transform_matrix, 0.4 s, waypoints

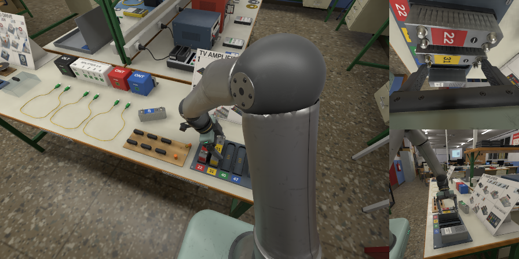R 378 196 81, 9 -51 -85, 98 20 -1, 102. Camera 2 174 676, 56 19 -81, 33 -94 0
matrix: -0.175 0.980 0.094 0.378 0.834 0.198 -0.515 0.196 -0.523 -0.012 -0.852 0.081; gripper: 0.102

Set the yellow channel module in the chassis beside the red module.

matrix: -0.168 0.980 0.103 0.377 0.837 0.197 -0.511 0.196 -0.521 0.001 -0.853 0.079; gripper: 0.092
